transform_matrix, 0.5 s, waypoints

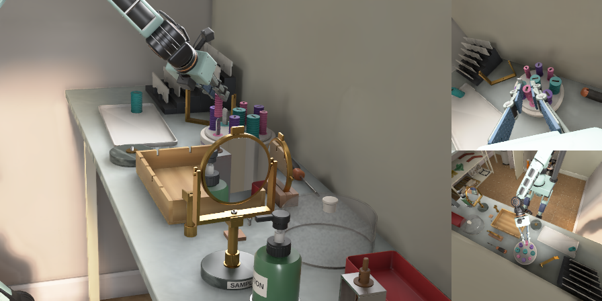R 665 195 160, 58 55 -60, 69 -72 1, 20. Base. Camera 190 -1550 678, 26 90 -35, 96 -26 3
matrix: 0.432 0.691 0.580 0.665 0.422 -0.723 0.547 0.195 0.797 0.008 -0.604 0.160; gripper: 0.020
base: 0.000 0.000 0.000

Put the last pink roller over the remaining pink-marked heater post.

matrix: 0.428 0.697 0.575 0.666 0.425 -0.717 0.552 0.195 0.797 0.008 -0.604 0.153; gripper: 0.011
